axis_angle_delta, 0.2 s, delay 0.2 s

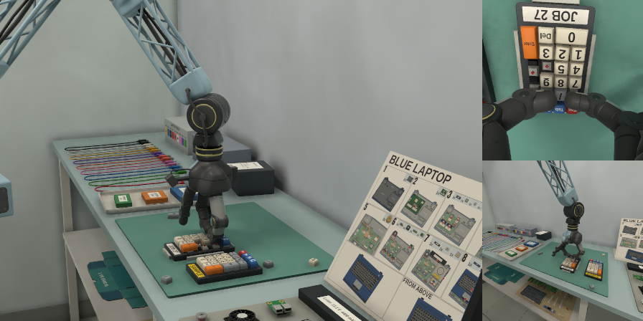R 547 -335 37, -1 0 -100, 21 98 0, 8, tips 0 -19 158, 30 111 167, 0 12 160, -30 114 166. Camera -206 -1581 561, 54 81 -24, 83 -56 -1

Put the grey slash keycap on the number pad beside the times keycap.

position: 0.0 0.0 0.0; gripper: 1.2; thumb: 0.0 -0.1 0.0; index: 0.0 0.0 0.0; middle: 0.0 0.2 0.0; ring: 0.0 -0.1 0.1
